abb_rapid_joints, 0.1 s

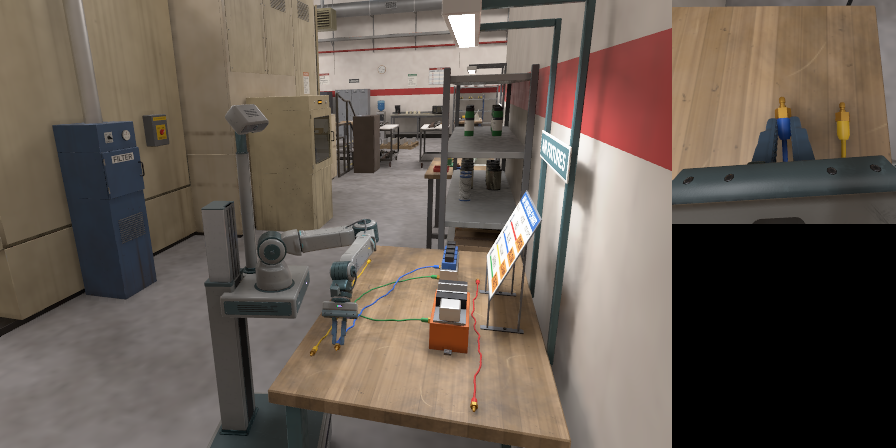R joints -14 83 -88 121 -85 -51 163, 363 -418 46, -4 -57 -82, -100 6 0, 15. Torso joints 542. Base. Camera 505 -1682 800, -10 95 -28, 99 10 -3
MoveAbsJ [-13.9,83.1,-88.2,120.9,-85.5,-51.1,163.3], vmax, fine, tool0;
g_MoveTo 14.6;
Set_torso [542.4];
Set_base [0.0,0.0,0.0];

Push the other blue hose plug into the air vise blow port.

MoveAbsJ [-16.0,80.2,-90.2,121.9,-82.1,-53.5,150.5], vmax, fine, tool0;
g_MoveTo 0.0;
